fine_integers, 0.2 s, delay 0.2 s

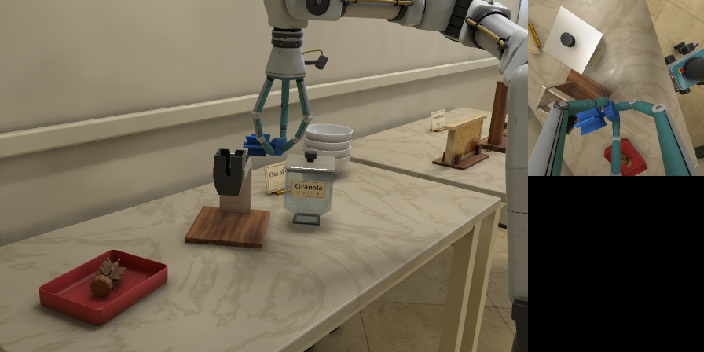R 555 -253 230, 1 -4 -100, -48 88 -4, 20, tips 0 -21 199, 2 2 193, -21 13 199. Base. Camera -4 729 526, 50 -81 -30, -85 -53 4
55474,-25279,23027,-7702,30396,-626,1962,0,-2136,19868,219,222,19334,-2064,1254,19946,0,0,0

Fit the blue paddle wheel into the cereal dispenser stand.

63392,-23775,25304,3843,30670,-1016,489,0,-108,19192,-81,23,19234,81,-1340,18795,7,-7,1
